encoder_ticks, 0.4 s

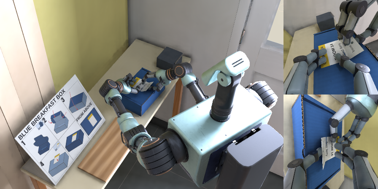R joints 17 -4 99 26 -77 -29, 629 -109 919, 59 48 -65, 58 31 75, 26, tips 0 -27 145, 12 17 146, -12 17 146. L joints 40 -12 54 44 -72 1, 672 -63 904, 26 -80 -54, -96 -14 -25, 20, tips 0 19 145, 12 -18 147, -12 -18 146. Torso joints 706. Base. Camera -419 638 2248, 56 -38 -74, -55 -83 1
2244,2008,3180,2343,1176,1722,26,0,-27,145,12,17,146,-12,17,146,2506,1908,2660,2548,1231,2060,20,0,19,145,12,-18,147,-12,-18,146,706,0,0,2048

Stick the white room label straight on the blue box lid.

2248,2006,3180,2340,1172,1724,34,0,-31,145,12,20,146,-12,21,147,2554,1894,2565,2551,1278,2038,21,0,19,146,12,-18,147,-12,-19,146,706,0,0,2048
